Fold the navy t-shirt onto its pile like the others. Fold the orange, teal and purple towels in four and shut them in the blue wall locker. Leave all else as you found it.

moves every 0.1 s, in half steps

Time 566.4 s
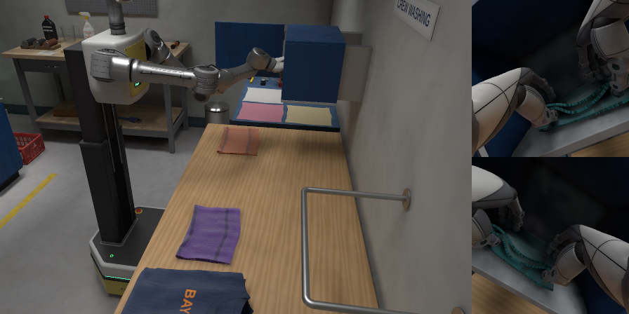C530 R574650673546589507589455492035t514523634i525575635m506576636r489573631e470622602 L580649701571568480431573505029t515472634i525426635m507427635r489429632e455680729

R486488499t500502500i500498501 L488490499t500503500i499497500m500497500
R482488499t500503500 L484490500t500499500i500501500r500497500
R482490499t501503500 L481490501
R483490502 L484490500
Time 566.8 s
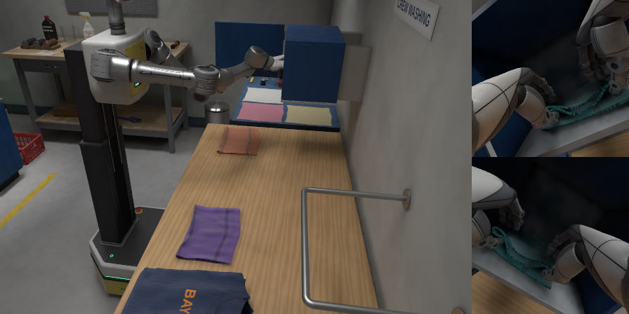C530 R571648673546589507589455492031t515526634i525574636m506574636r489574631e470621600 L577647702571568480431573505031t515473634i525426635m507426635r489426631e454681730

R479488501 L479488501
R470484503500500498500t500501500 L470484503500500498500
R460480502 L462482505
R454482503e502494484 L454482503499500498500
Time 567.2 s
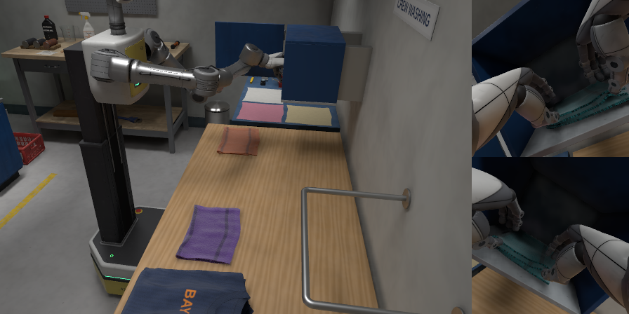C530 R565645674547588508588454491030t515527634i525574636m506574636r489574631e470622597 L571644703571567480432573505030t515472634i525426635m507426635r489426631e452682732

R450486502 L450486502
R448490501500500500500 L448494501502500499500e475514518
R445494498 L444498502
R442496494 L442498502502500499500
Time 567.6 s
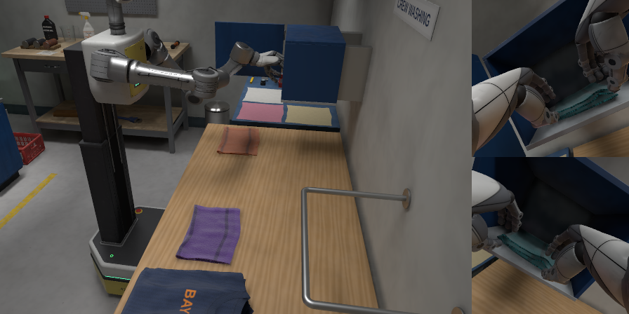C530 R554643674547588508588453491030t515528634i525574636m506574636r489574631e470622592 L559643704572566481433574505030t515472634i525426635m507426635r489426631e445686736

R441496487 L440498499502500500500
R442498483 L441498496504500501500
R452498484e498504477 L451496496
R468498490 L468498498
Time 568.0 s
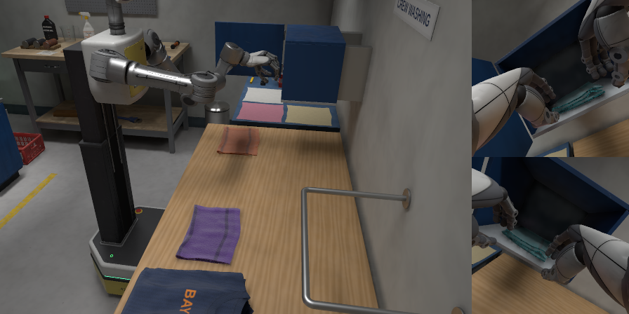C530 R543643672547588508588453491030t515528634i525574636m506574636r489574631e470624586 L549643704572567482433574506030t515472634i525426635m507426635r489426631e439690737

R483500496 L484498498
L494500499
hold
hold
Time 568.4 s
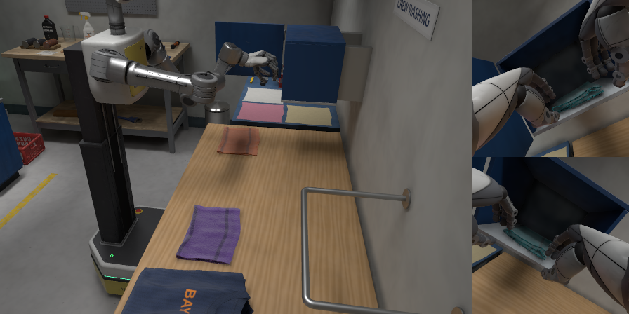C530 R543643672547588508588454491030t515528634i525574636m506574636r489574632e470624585 L548643704572567482433574506030t515472634i525426635m507426635r489426631e438691738

R495498497i500499500m500499500r500499500 L494498499i500499500r500501500
R491504494r500497500 L492506498502500500500t500497500i500503500m500503500r500503500
R486516488498500500500t500506499i500496499m500498499 L488516497t500496499i500501500m500501500
R478538482t500501500i500498500m500498500 L480536497503500503500t501488497i499506499m500503499
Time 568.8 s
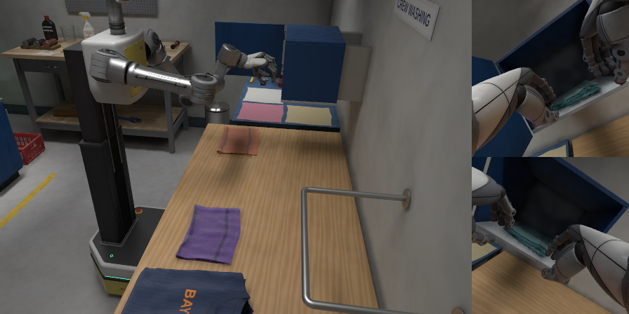C530 R541646670547588507588454492025t515530634i525571635m506573635r489571631e469625584 L546646704572567482433574507026t515469634i525428635m507428635r489429631e436691738

R469556474498500501500t500502500i500498500m500499500e490534475 L473552499503498505500t500499500i500501500m500502500
R462568470497500503500t500507498i500496499m500497499e487538470 L469566499504498507500t500497500i500502500m500501500
R462574470t499500500i500499500m500499500e483544469 L468574498504498509500t500492498i500505499m500503500
R468578473497500503500t500499500i500501500e482546475 L471578501504496509500t499502500i500499500m500500501
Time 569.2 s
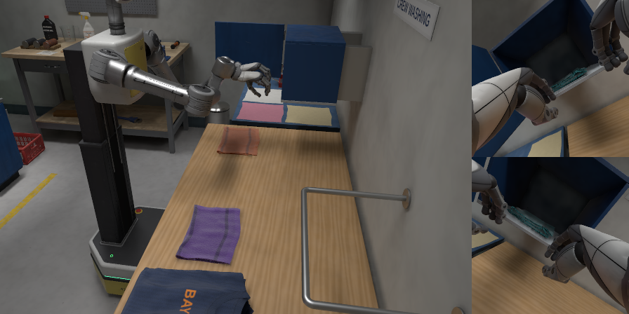C530 R534661664546589506589455493020t516533633i525569635m506571635r489571631e466634578 L540661704568572486428569508014t517462632i524433634m507430635r489429631e425697737

R474578479497500505500t499497501e484542483 L477576500506496510500t499506502i500498501
R480574483496500507500e486536490 L484572500506498516500
R487570486498502510500e487532495 L487570501504498524500
R490568489497502512500e489530501 L489566501506498526500
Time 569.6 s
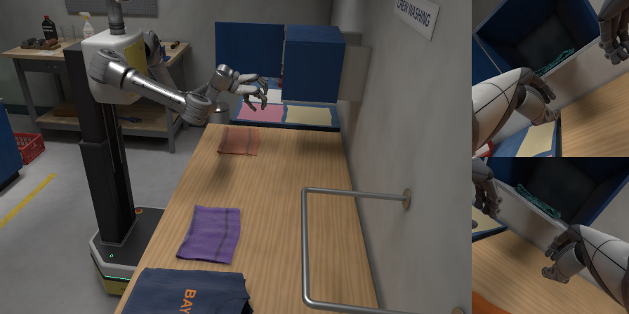C530 R530678661540591503591460493024t515531634i525570635m506571635r489571631e463642575 L536678705558581490420559509025t515470635i525429636m507429636r489429631e418700736

R490566489497502512500e489528503 L491564502506498526500
R490564489498502510500e490526506 L493562502506498526500
R492566492498502510500e490524506 L493562502506498526500
R493568494495502511500e491526512 L495564505505498528500
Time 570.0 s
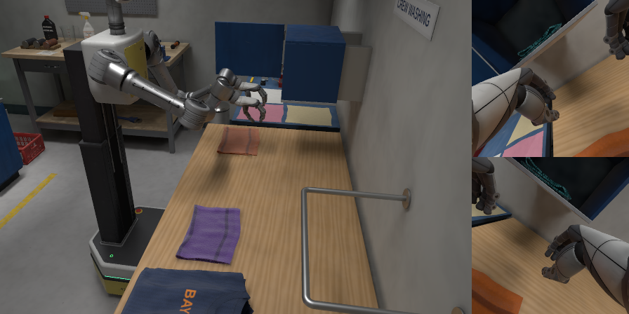C530 R528692659533594500594467492024t515531634i525570635m506571635r489571631e461648576 L535692706541591494410542510025t515470635i525429636m507429636r489429631e418699737

R493568496495502511500e490526514 L497564505506498526500
R494572499499502512500e490526516 L498570508506500526500
R498574501500502516500e491526520 L498576508504500526500
R498578508501502521500e492524531 L500578510504500526500
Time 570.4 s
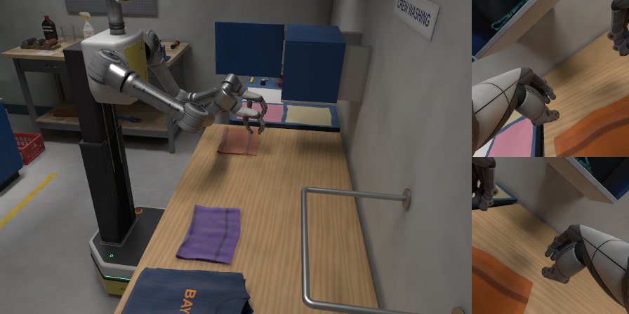C530 R528709659522598498597478491024t515531634i525570635m506571635r489571631e459653579 L534709708523597497403523510025t515470635i525429636m507429636r489429631e421698738

R498582516502500523500e492524539 L500582515503500528500
R501576521502498523500e495520544 L500576516502500523500
R501568521501500519500e495518546 L500568515503500519500
R500548516501500513500 L500548510502500515500
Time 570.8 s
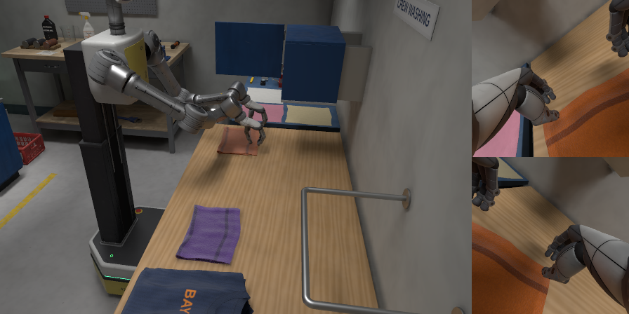C530 R528725664506600499599494491024t515531634i525570635m506571635r489571631e457658588 L534725711506600499401506511025t515470635i525429636m507429636r489429631e423697738

R500526508502500509500 L499526506502500509500
R498510501 L498510501
hold
hold
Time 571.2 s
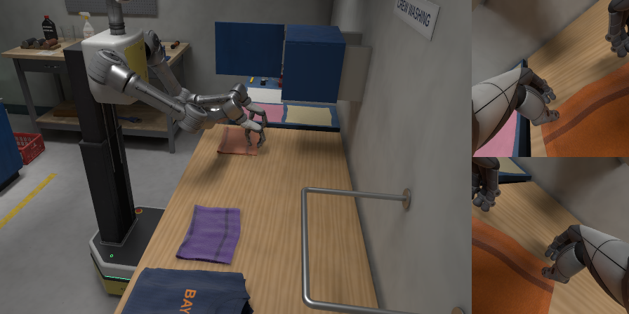C530 R528728665503600500600497491024t515531634i525570635m506571635r489571631e457659591 L534728712504600500401504511025t515470635i525429636m507429636r489429631e424697738

R498498500
R500500500 L498500500
R502508499500500502500 L498508501500500502500
R505518497501500504500 L496518501499500504500
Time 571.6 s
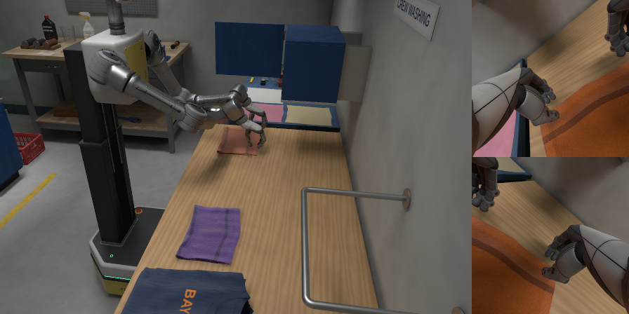C530 R528730665502600500600498491024t515531634i525570635m506571635r489571631e457659592 L534729712503600500401503511025t515470635i525429636m507429636r489429631e424697738

R504522499501500504500 L498522500501500504500
R500522498501500504500 L499522498501500504500
R499518498 L499518498501500504500
R499514498501500502500 L499514498501500504500
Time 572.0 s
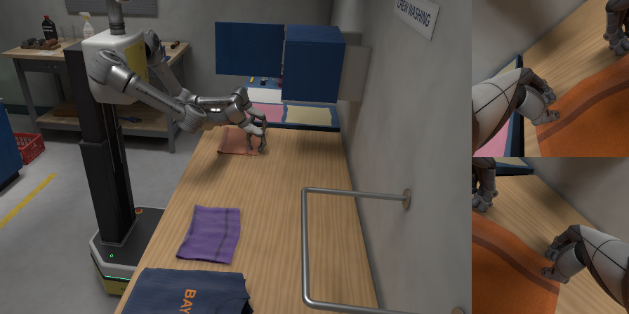C530 R529734665499600500600501491024t515531634i525570635m506571635r489571631e456661594 L534735712499600500401499511025t515470635i525429636m507429636r489429631e425697738

R498510500500500502500 L499508498
R496506499 L498506500
R497504497
Lt500499499
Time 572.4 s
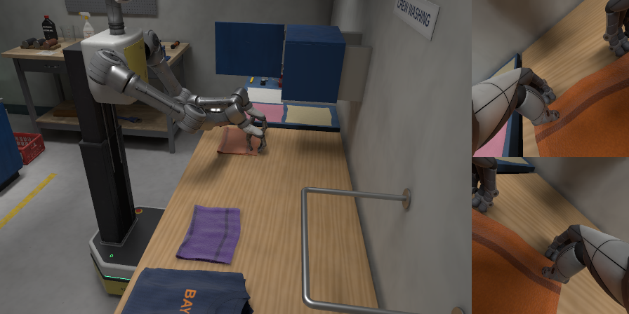C530 R529735665498600500600502492023t515531634i525570635m506571635r489571631e455661595 L534735712498600500401498511024t515470635i525429636m507429636r489429631e426697737

hold
hold
Rt500501500i500499500m500498500r500498500 Lt500498500i500503500m500503500r500502500
R500502498t501504500i500496500m500495500r500495500 L500500498t501496501i500506500m500506500r500505500
Rm500495500r500495500 Lt501496500r500505500
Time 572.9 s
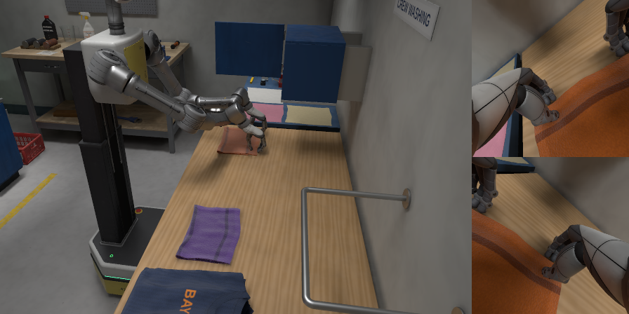C530 R529735665498600500600502492020t515532634i525568635m506568635r489568632e455661595 L534735712498600500401498511020t515469635i525433636m507433636r489432631e426697737

R503504497i500495500m500495500r500494500 L502502499t501494500i500506500m500506500r500505500
Rt501504500i500495500m500495500r500494500 Lt501493500i500506500m500506500r500505500
R503504497t500500501i500495500m500495500r500494500 Li500506500m500506500r500505500
Rt500499500i500495500m500494500r500494500 L502502499t501493499i500507499m500506499r500505500
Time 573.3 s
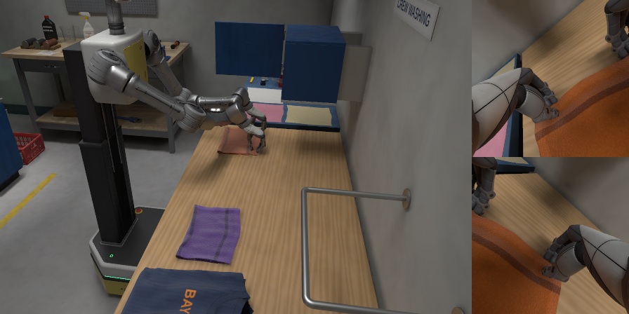C530 R529735665498600500600502492014t515532635i525562635m506562636r489561632e455661596 L534735712498600500401498511010t516466635i525440636m507439636r489438631e426696737

R503504497i500495500m500494500r500494500 Lt501497499i500507499m500507499r500505500
Ri500495500m500494500r500494500 Li500506499m500507499r500505500
R501504496t500502500i500495500m500494500r500494500 L500502500i500505499m500507499r500506500
Ri500494500m500494500 L500504500t501495499i500503500m499502499r500506500
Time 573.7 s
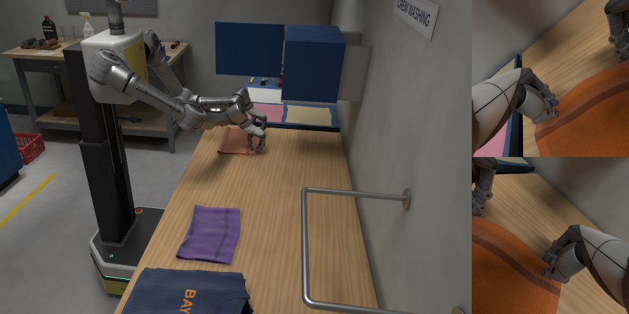C530 R530735665498600500600502492010t515529635i525557636m506555636r489553632e455661596 L535735712498600500401498511005t516467635i525447635m507444637r489445632e427696737

Ri500494499m500495499 Lt502482495i498506498m499505497r500505500
R499504496t501511498m500496498 Lt504469489i497512494m499509495
Rt503524493i498490496m499493496 Lt505462483i496516491m499512493
Rt504536487i496485493m499489494 L498504500t504467485
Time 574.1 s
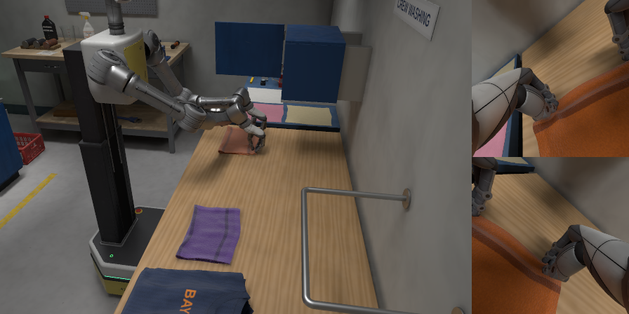C530 R530735665498600500600502492000t516535634i525552635m506552635r489552632e455661596 L535735712498600500401498511000t518453632i525448634m506450633r489449632e427696737

Rt504535485i495483491m499489494 Lt503474487i496515493m499508496
R499504496500500500500t504533485 Lt502476488
Rt504533485i496482491 Lt502475488
Rt504533485 Lt503475488i497520491m500503499
Rt504533485 Lt503474487i497521490
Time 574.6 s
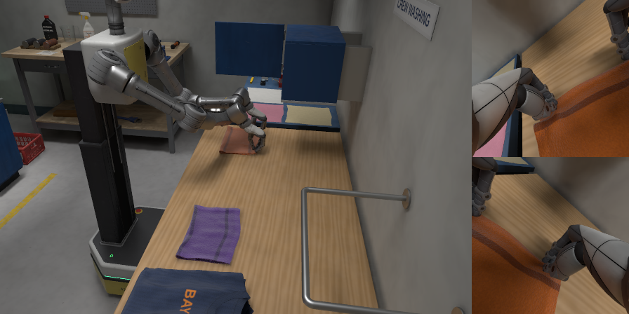C530 R530735665498600500600502492000t517538634i525552635m507552636r489552632e456661596 L535735712498600500401498511000t518452632i523445636m506453632r489449632e427696737

Rt504532487i495483492 Lt502476488i497520491
R497502497501500504500t502522492i497492496m499497497r500506500 L500498500501498504500t501486494i498510496m500496501r500494500
R497500497500500506500t499503498i500511501m499511499r500514500 L498494500500498506500t498507500i500493499m501486502r500487500
R497498495t498489500i501521501m499517500r500522500 L498492500500500506500t496522503i501483501m501474504r500478500
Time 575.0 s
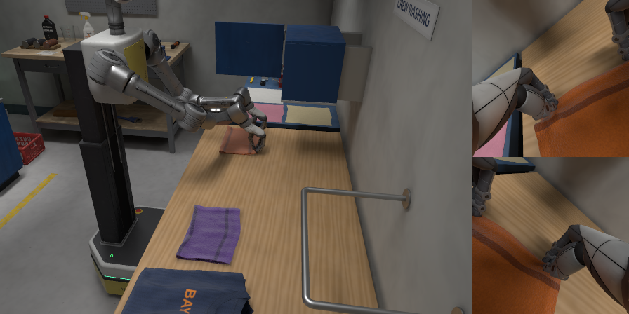C530 R530735665496600501600505492000t517540633i525555635m507555635r489558632e456660596 L535735712496600500401496510000t518452632i525444636m506450632r489443632e428696737

R497496497500500502500t497485501i500520501m499522501r500518500 L498490501t496524502i501484499m500478503r500484500
R495492497t497483501i499516499m500515500r500511500e506490500 L494488500t497520501i500480499m500485501
R492488498t499494501i499506500m500507500 L490486500t499506500i499489499m500493500r500495500
R488486497 L488488499i499496500
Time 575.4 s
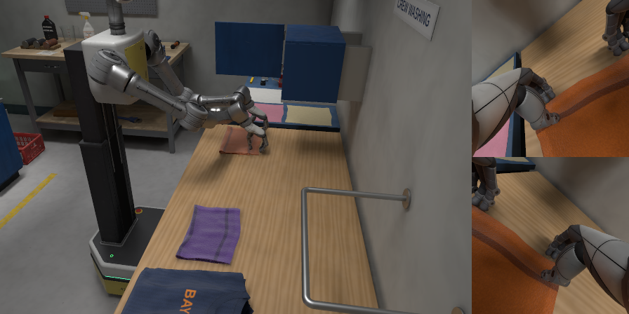C530 R530734665495600500600505492036t514524634i524576635m506576635r489576632e457659595 L534733712495600500401495511036t514476634i525423635m507426635r489427632e428696737

R486488499t500502500 L490492500
R485492500 L490494498t500499500
R487496501 L492496498t500499500i500501500
R492498500 L494498499
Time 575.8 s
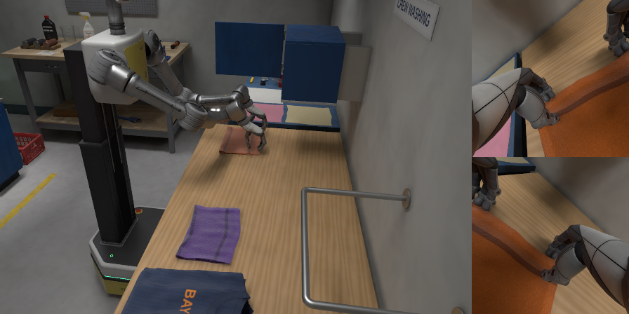C530 R527732665495600501600505492034t515526634i524576636m506576635r489576632e457659593 L533732712495600500401495511035t514475634i524424635m507424635r489424632e427696738

hold
hold
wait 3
R500498500
hold
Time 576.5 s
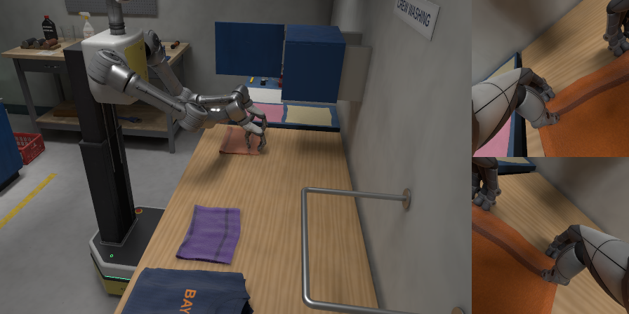C530 R527732665495600500600505492034t515526634i524576636m506576635r489576632e457659594 L532732712494600500401494511034t514475634i524424635m507424635r489424632e427696738

hold
hold
R488504499 L496504499
R482510499 L496510499
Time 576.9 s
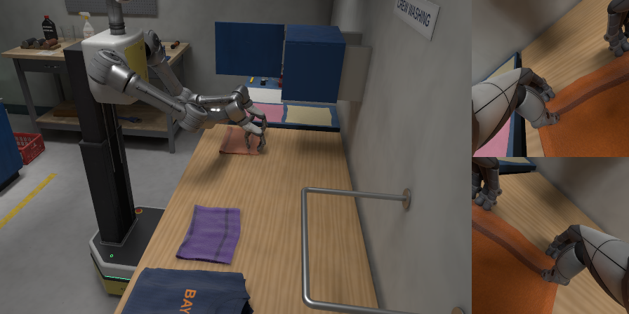C530 R526733666494600501599506492034t515526634i524576636m506576635r489576632e456659593 L532733712494600500401494511034t514475634i524424635m507424635r489424632e427696738

R486512499 L496512499
R494510499 L496510499
R498508500 L498508500
R498506500i501500499m500499500
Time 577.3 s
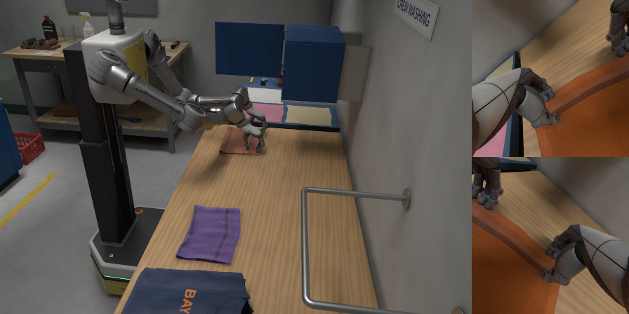C530 R525735666495600500600505492033t515526634i524575636m506576635r489576632e456661594 L532735712495600500401495511034t514474634i524424635m507424635r489424632e426696738

L499504498
R496506499 Li501501501
hold
Rt500500501
Rm500498500r500497500 L496504499t500498500i500502500m500501501r500503500
Rt501504500i500497500m500495500r500494500 L494504499t501495500i500505500m500504501r500506500
